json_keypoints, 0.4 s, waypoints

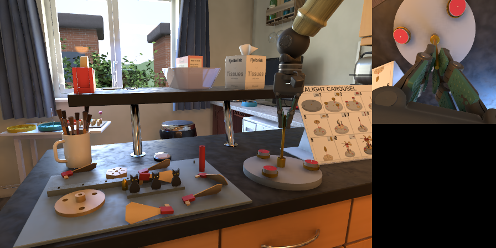R 463 -666 167, 1 0 -100, 100 9 1, 7. Base. Camera 390 101 311, 47 -86 -21, -88 -48 0
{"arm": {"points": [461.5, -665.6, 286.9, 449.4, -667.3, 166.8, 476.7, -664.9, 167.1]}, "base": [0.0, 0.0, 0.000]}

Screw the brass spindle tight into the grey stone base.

{"arm": {"points": [458.8, -665.2, 286.3, 450.2, -665.2, 166.2, 470.1, -667.0, 166.4]}}
